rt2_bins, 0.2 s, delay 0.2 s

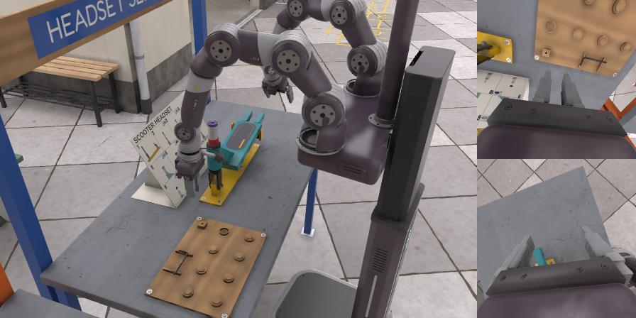R 451 -375 211, 2 -54 -84, -100 -2 0, 94. L 411 310 185, 0 0 -100, -21 98 0, 24. Base. Camera -263 1145 1008, 43 -71 -55, -86 -51 -1

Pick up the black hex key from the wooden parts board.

0 128 128 128 128 128 128 1 121 148 113 127 129 192 191 128 128 128
